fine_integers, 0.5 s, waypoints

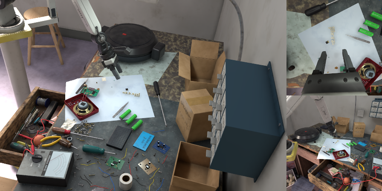R 501 348 114, 34 33 -88, 75 -65 5, 42. Camera 1425 -192 926, -60 45 -66, 54 84 8
50131,34790,11387,-26312,-12202,-6889,4200

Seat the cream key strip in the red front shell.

52912,36371,5646,-25499,-12167,-7178,4200
